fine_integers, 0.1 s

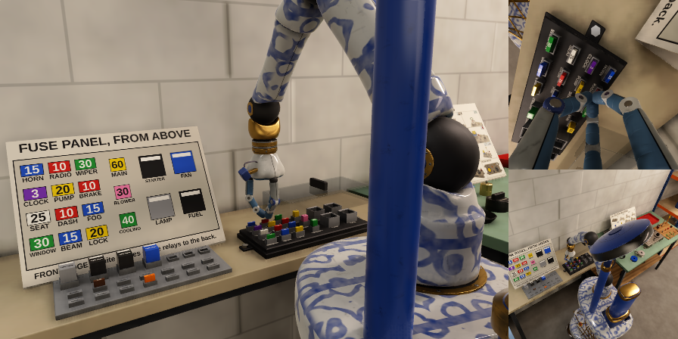R 474 115 62, 0 0 -100, 98 20 0, 0, tips 0 -9 146, 7 2 145, -7 3 145. Base. Camera -384 394 376, 94 -27 -22, -29 -96 -3
47406,11521,6211,19906,24284,-21,0,0,-912,14629,701,228,14544,-684,255,14535,0,0,0

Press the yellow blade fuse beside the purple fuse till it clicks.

45594,11123,6482,19909,24286,-41,0,0,-681,14533,367,40,14375,-284,54,14435,8,13,0
